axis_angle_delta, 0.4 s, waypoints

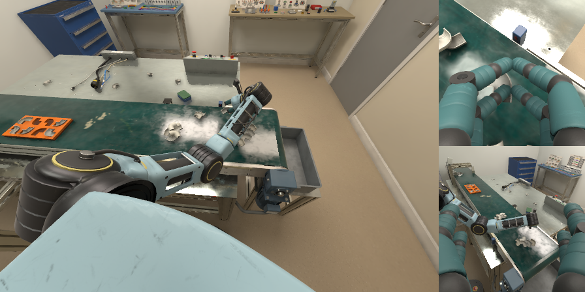R 367 -216 532, 17 97 -16, 98 -16 9, 112, tips 19 -66 131, 19 66 131, -19 66 131, -19 -66 131. L 640 272 86, 34 63 -70, 88 -47 0, 0, tips 19 7 131, 19 -6 130, -19 -8 131, -19 7 130. Base. Head 30 55. Camera 117 34 559, 49 29 -82, 50 -87 0

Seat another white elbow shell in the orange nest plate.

right position: 0.0 0.1 0.0; rotation: -0.95 0.04 -0.31 0.1
left position: -9.3 10.4 1.5; rotation: 0.02 0.01 1.00 10.8; thumb: 0.0 -0.2 0.0; index: 0.0 0.3 -0.1; middle: 0.0 0.4 -0.2; ring: 0.0 -0.3 -0.1
base: 0.0 0.0 0.0
head: 0.1 -0.1
